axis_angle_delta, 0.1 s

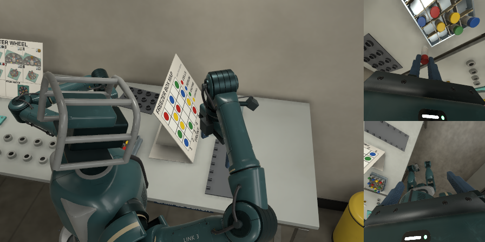R 328 -128 447, 0 0 -100, 0 -100 0, 110. L 189 521 132, -1 18 -98, -100 -3 0, 19. Base. Camera -34 -644 1122, 33 66 -68, 88 -47 -2

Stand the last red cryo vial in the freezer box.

right position: 0.0 0.0 0.0
left position: -2.0 -1.9 0.1; rotation: -0.30 0.31 0.90 1.7; gripper: 1.3
